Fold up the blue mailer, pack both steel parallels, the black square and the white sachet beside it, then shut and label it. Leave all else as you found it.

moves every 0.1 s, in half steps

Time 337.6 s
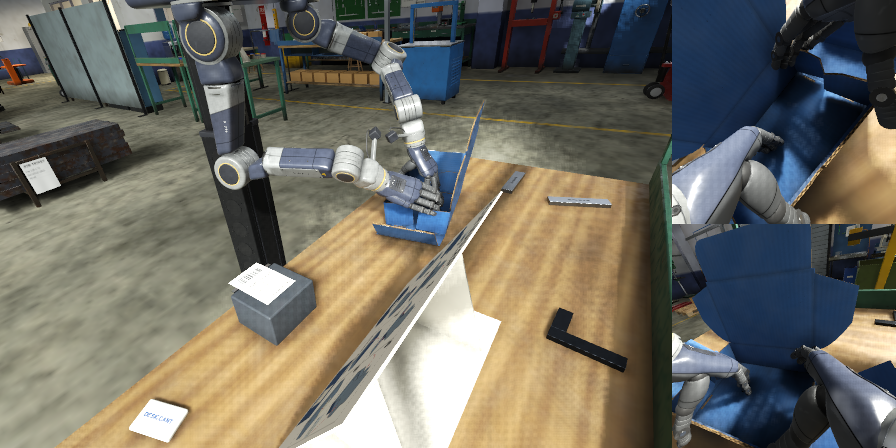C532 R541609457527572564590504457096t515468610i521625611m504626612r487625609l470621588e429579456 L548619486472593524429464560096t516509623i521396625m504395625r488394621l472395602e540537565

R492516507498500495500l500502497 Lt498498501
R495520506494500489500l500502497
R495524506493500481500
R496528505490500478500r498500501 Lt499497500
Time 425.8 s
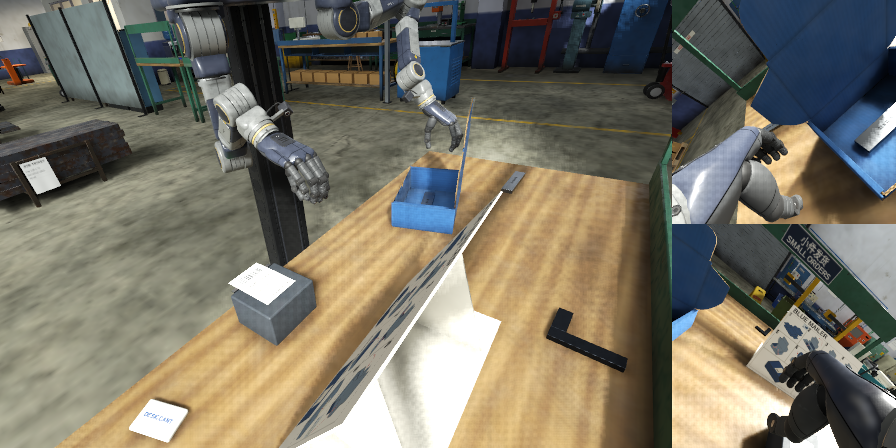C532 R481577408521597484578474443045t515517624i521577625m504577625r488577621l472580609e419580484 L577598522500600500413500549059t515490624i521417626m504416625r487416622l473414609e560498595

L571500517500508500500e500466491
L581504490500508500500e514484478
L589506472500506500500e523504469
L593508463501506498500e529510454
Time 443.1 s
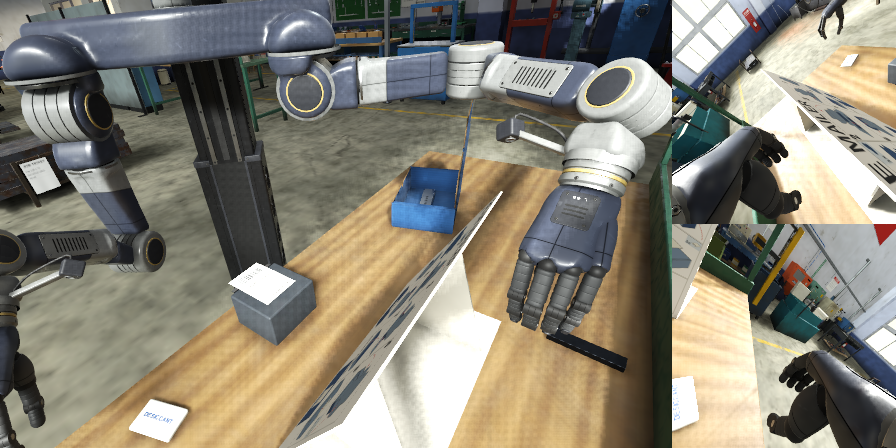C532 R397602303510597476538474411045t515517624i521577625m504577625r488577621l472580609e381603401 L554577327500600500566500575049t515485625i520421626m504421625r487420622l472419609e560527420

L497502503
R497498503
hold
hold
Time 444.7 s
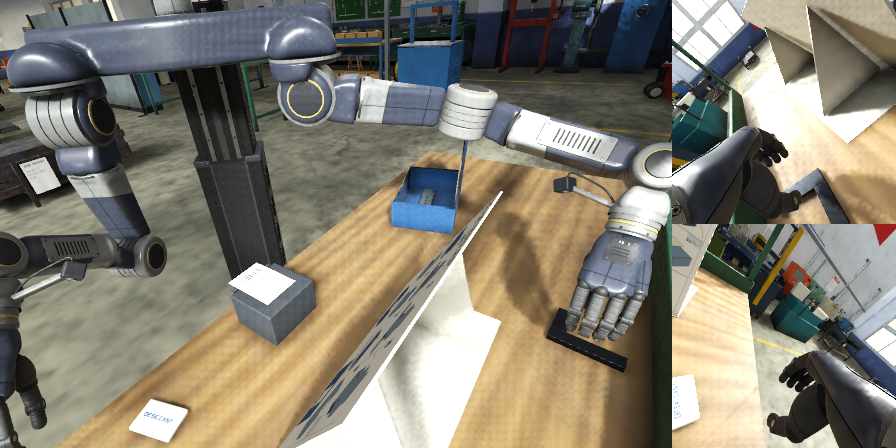C532 R397602304510597476538474411045t515517624i521577625m504577625r488577621l472580609e381604400 L591611349499600500566501575049t515485625i520421626m504421625r487420622l472419609e558545418

L503514503
hold
hold
hold
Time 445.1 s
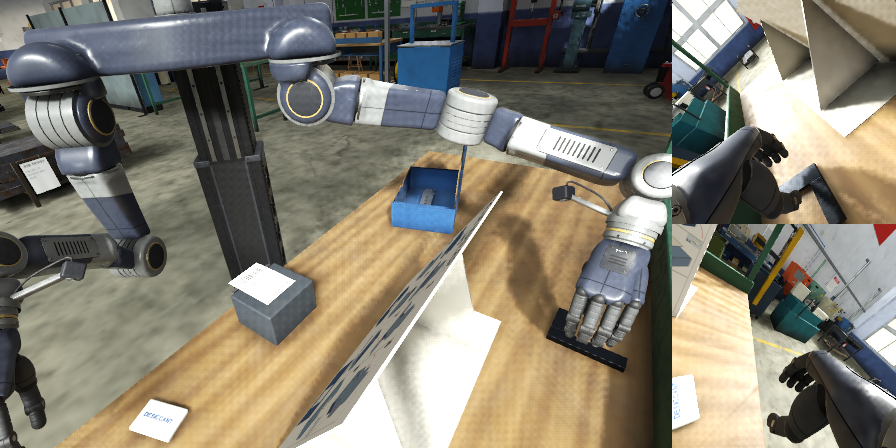C532 R397602304510597476538474411045t515517624i521577625m504577625r488577621l472580609e381604400 L591613349500600500566500575049t515485625i520421626m504421625r487420622l472419609e558546417

hold
hold
L497496501
hold
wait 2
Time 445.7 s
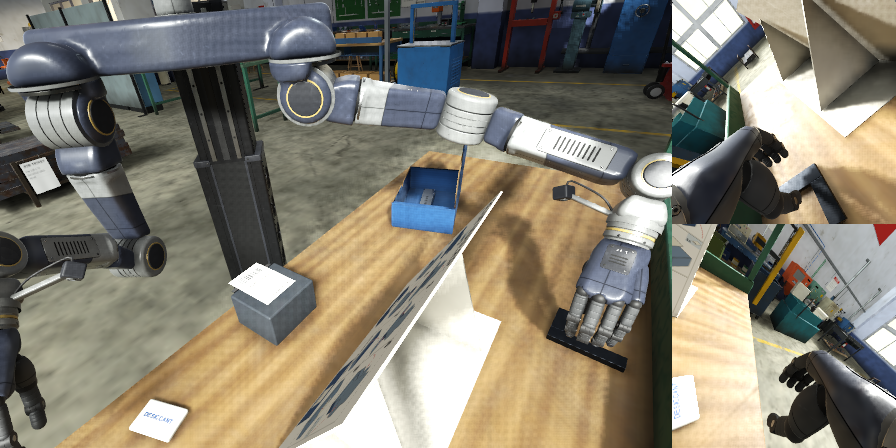C532 R397602304510597476538474411045t515517624i521577625m504577625r488577621l472580609e381604400 L591612349500600500566500575049t515485625i520421626m504421625r487420622l472419609e558546417

L502530501500498500500t500495500i501506500m500505500r500505500l500504500
L507560499
L504558500501498498500t500495500i500507499m500505500r500506499l500504500
L500540500t500495500i500508499m500505500r500506499l500504500
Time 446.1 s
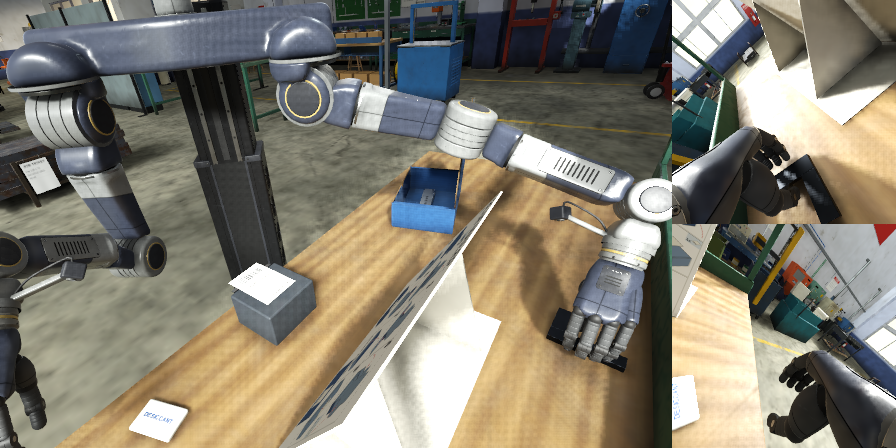C532 R397602303510597476538474411045t515517624i521577625m504577625r488577621l472580609e381604400 L593623349500600501565500576037t515480625i521429625m504427625r487427621l472423609e556551413

L497518501m500505500r500505500l500504500
Lt500496500i500505500m500505500r500505500l500504500
Lt500495500i500504500m500505500r500505500l500504500
Lt500495500i500504500m500505500r500505500l500505500
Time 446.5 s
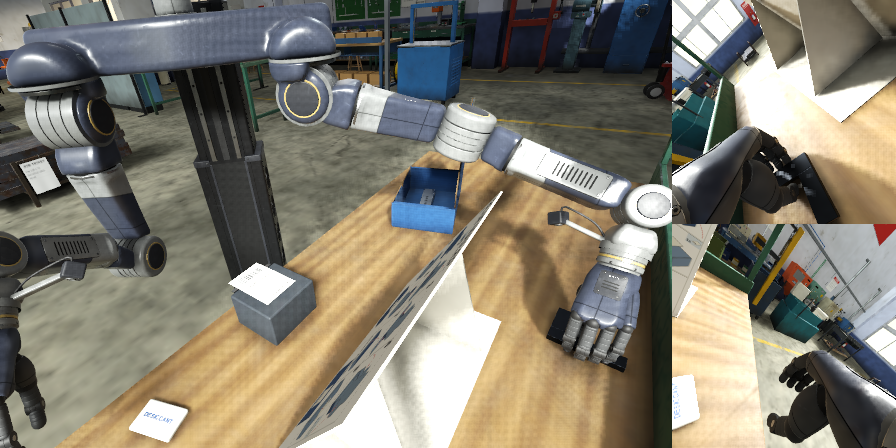C532 R397602304510597476538474411045t515517624i521577625m504577625r488577621l472580609e381604400 L593624348500600500565499576026t515475625i521434625m504434625r487433621l472429609e556552412

Lt500494500i500499500m500505500r500505500l500505500
L498500504t500494500m500506500r500505500l500505500
Lt500494500m500501500r500505500l500506500
Lt500491498i500505499m501502499r501501500l500506500
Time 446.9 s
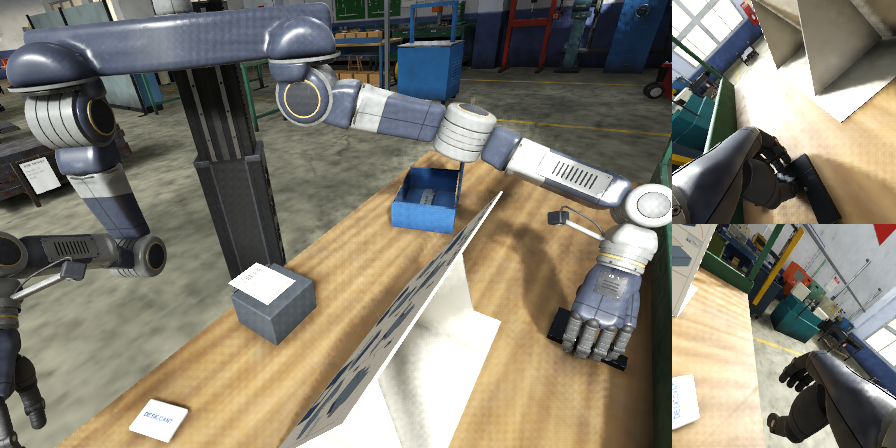C532 R397602304510597476538474411045t515517624i521577625m504577625r488577621l472580609e381604400 L593624349501600500565499576023t515472625i521433625m503437626r487437622l472435610e556552412

Lt502477492i499513497m501506497r501504499
Lt504466484i499518494m501511495r501506498
Lt504464483i499518493m500512495
Lt504464483i499520493m500513495r501507498l500502500
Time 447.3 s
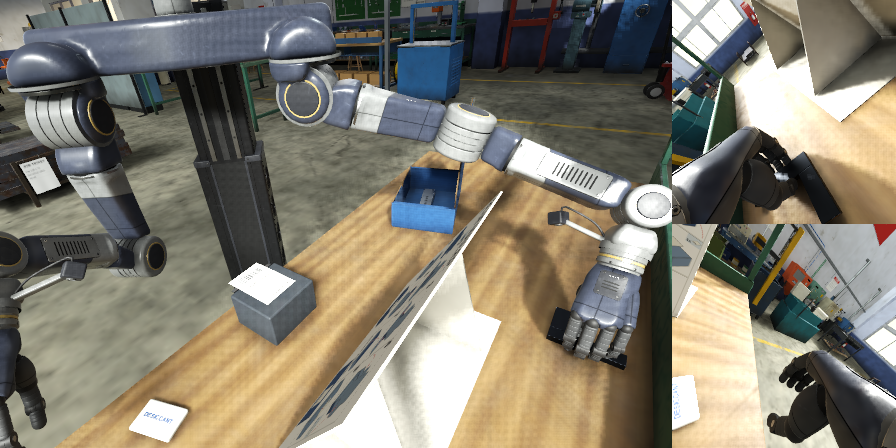C532 R397602303510597476538474411045t515517624i521577625m504577625r488577621l472580609e381604400 L593625349501600500565499576018t516469624i521436625m504437625r488438622l473439610e556552412

R502500505502504501500t500496500i500504500m500504500r500504500l500503500 L497498501
R524500520509518500500t500488500i500513500m500512500r500513500l501509501 L497490501
R548498535513536499500t500485500i500515500m500515500r500516500l500512499 L497476501t502464483r500505498
R557496543515544500500 L499442502e511468520
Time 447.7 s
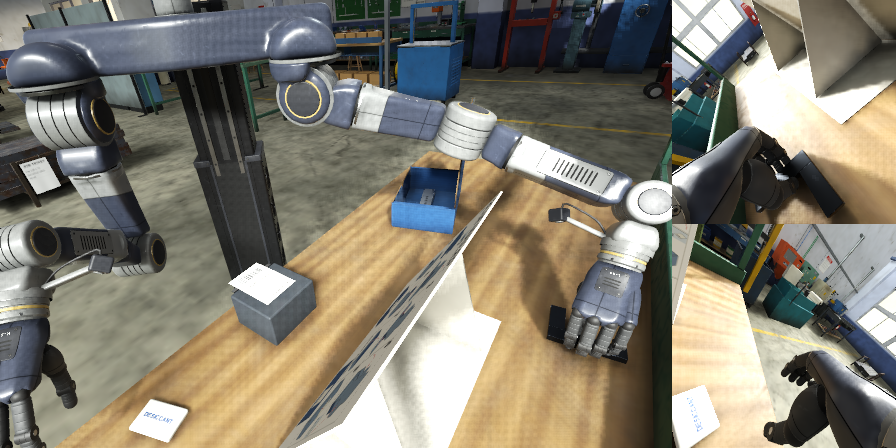C532 R404602309506598482521481404071t515504624i521590626m504590625r488591622l473590609e381604402 L593622349500600501565499576017t518469624i520436625m503438625r488440621l473441609e556551413

R557494543517544501500l500505498 L499410502e513454525
R555494543517546501500 L497394501t500465483i500522491e512452523
R552498541517546501500 L496402500e507458519
R547508537515542500500 L497440501e506470505
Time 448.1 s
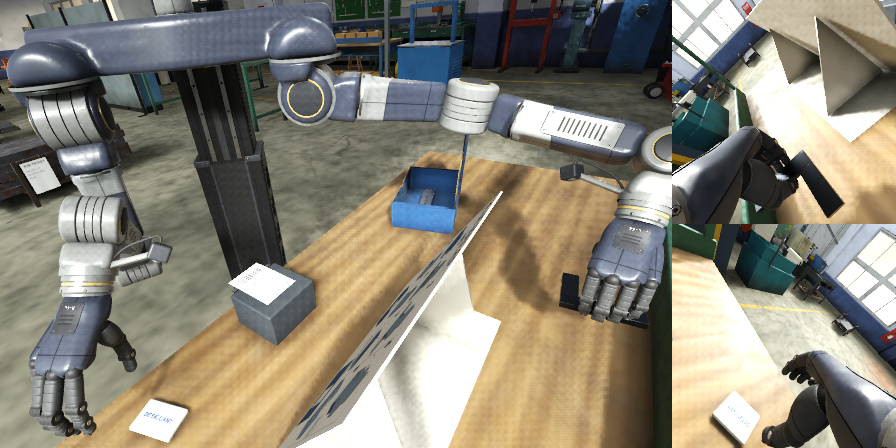C532 R416602318501600493488493401077t515501624i521592625m504593625r488594621l473593608e382604396 L593601349501600500565499576017t518469624i520436625m503438625r487440621l473441609e559542419

R541520530513534499500
R530544522511524500500 Lt499465484
R518560515506514501500
R505542509503506499500 L495494502
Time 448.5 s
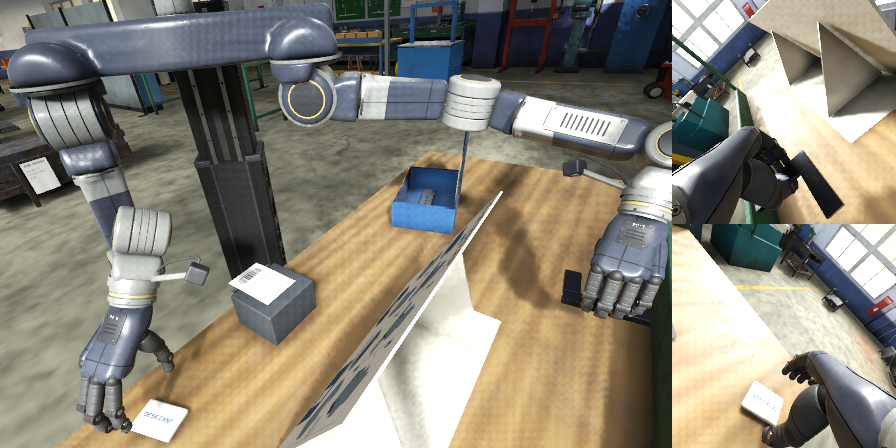C532 R422612323499600500472499404077t515501624i521592625m504593625r488594621l473593608e383604394 L593601349500600500565499576017t518469624i520436625m503438625r487440621l473441609e559540419

R498514504
Lt498465483
hold
hold
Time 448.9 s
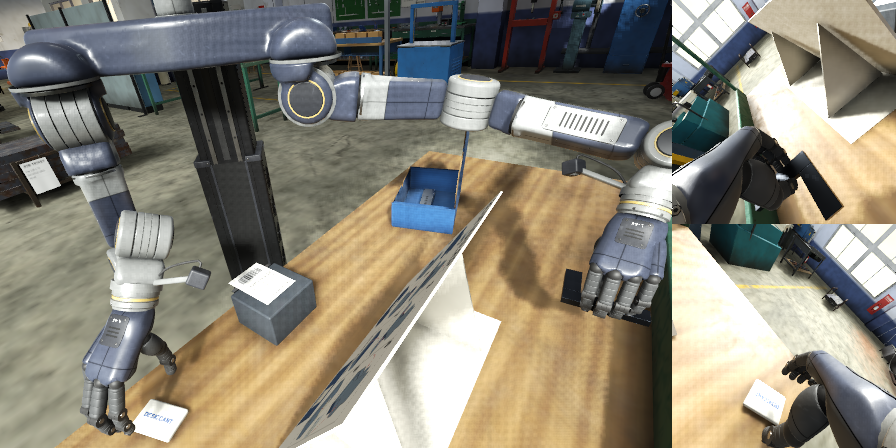C532 R422612323500600500471500404077t515501624i521592625m504593625r488594621l473593608e383604395 L593601349500600500565499576017t517469624i520436625m503438625r487440621l473441609e559540419

L497496501
hold
R497498501
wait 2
R501532498t500505500i500496500m500496500r500495500l499495501 Lt498465484i501521492r500503499
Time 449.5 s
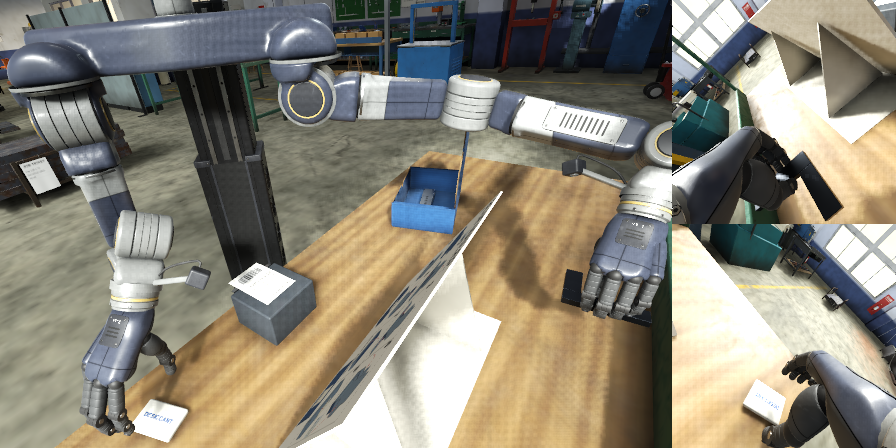C532 R422613322500600499472499404076t515501624i521592625m504593625r488594621l473593608e383604395 L593601349500600500565499576017t517469624i520436625m503438625r487440621l473441609e559540419

R503562497500498500500t500506500i500495500m500495500l499495501
R501560498t500506500i500495500m500495500r500495500l499495501
R497540501t500505500i500495500m500495500r500495500l499499499 Li498519493
R497520501t500505500i500495500m500495500r500495500l499502499
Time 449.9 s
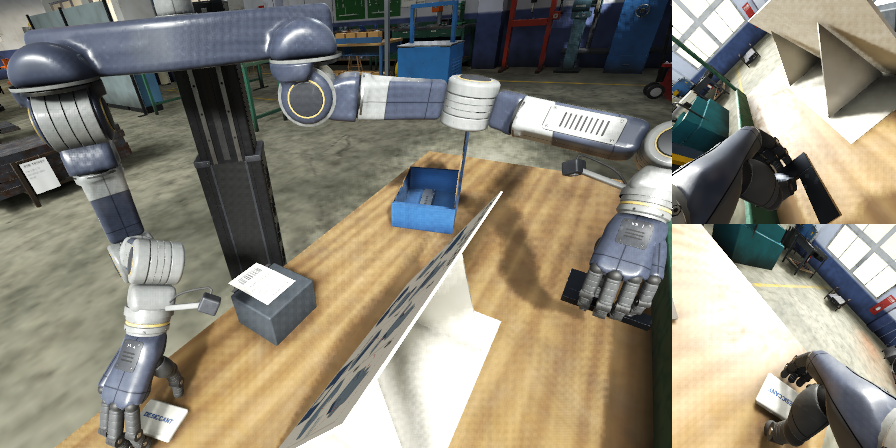C532 R423625322500600500472500404062t515508624i521585625m504586625r488586621l473583611e380605400 L593601349500600500565499576018t515470624i522437625m503437626r487438622l473441609e559540419

Rt500505500i500495500m500495500r500495500l499503498
Rt500505500i500495500m500495500r500495500l499503498
Rt500505500i500495500m500495500r500495500l499503498
Rt500505500i500495500m500495500r500495500l499508498
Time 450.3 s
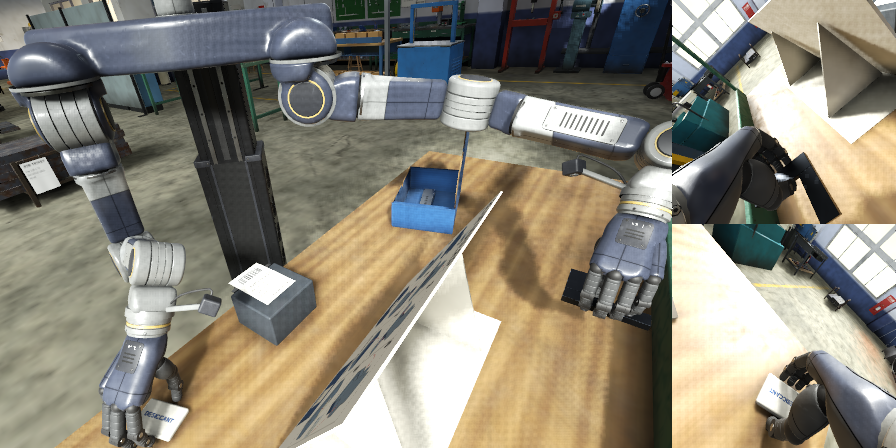C532 R423625322500600500472500404052t515513624i521580625m504580625r488580621l473582611e380605401 L593601349500600500565499576018t515470624i521437625m503437626r487438622l473441609e559540419

Ri500495500m500495500r499495500
Rt500504500i500495500m500495500r499495500
Rt500499500i500495500m500495500r500495500
Rt500502500i500499500m501500500r500496500
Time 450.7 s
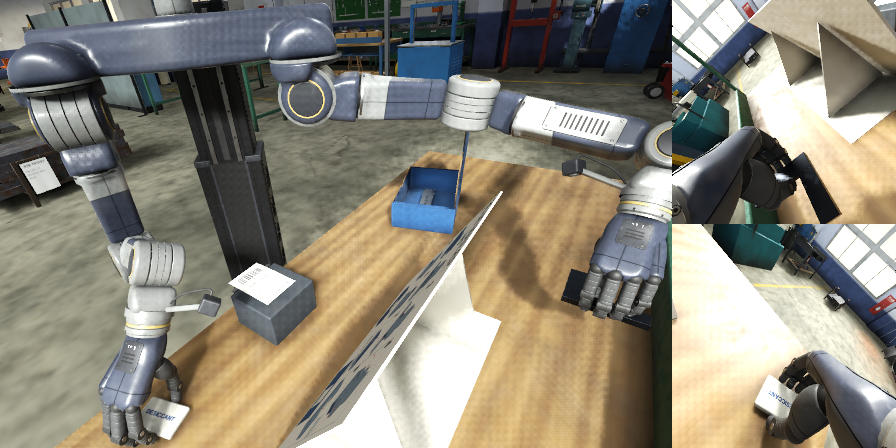C532 R423625322500600500472500404047t515513624i521575626m504575625r487574622l472590609e380605401 L593601349500600500565499576018t515470624i521437625m503437626r487438622l473441609e559540419

Rt500509499i500497499m500500499
Rt501515498i500495499m500499499r500499500
Rt501516498i500494499m500497499
Rt500516498i500493499m500496500r500498500 L492490499
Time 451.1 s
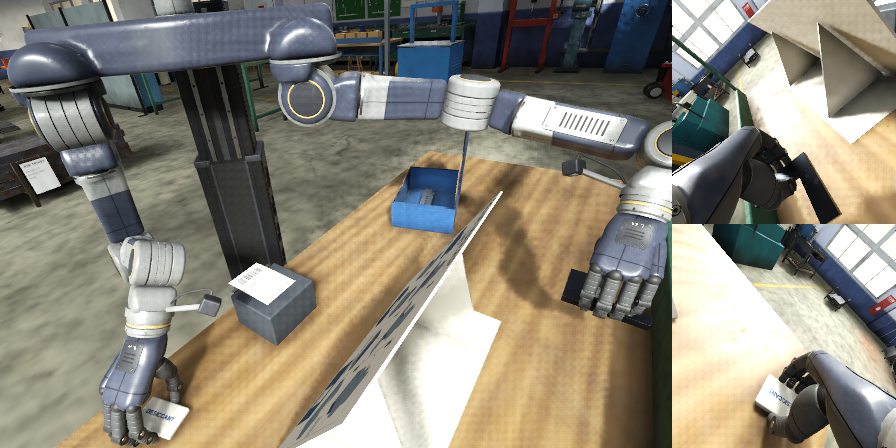C532 R423625322500600500472500404044t516516624i521575625m504576625r487574622l472590609e380605401 L593601349500600500565499576018t515470624i521437625m503437626r487438622l473441609e559540419

R497490501t500514498i500492499 L471462481
R497480501m500496499 L449432462
R497464501m500495499r501497499 L437420454e502464505
R497452503 L435418453e502462496
